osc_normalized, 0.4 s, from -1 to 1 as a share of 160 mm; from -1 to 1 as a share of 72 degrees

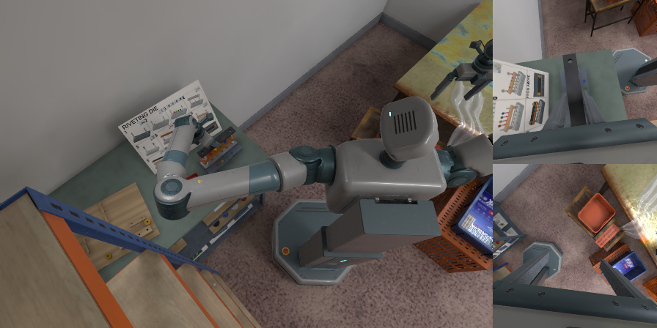R 452 -413 314, 0 0 -100, 0 -100 0, 128. L 303 596 161, 26 -26 -93, -71 -70 0, 36. Base. Camera -306 398 1253, 42 4 -91, 3 -100 -3

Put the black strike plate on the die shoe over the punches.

[0.000, 0.000, 0.000, 0.000, 0.000, 0.000, -1.00, 0.046, -0.037, -0.035, 0.000, -0.004, -0.007, 0.60, 0.000, 0.000, 0.000]
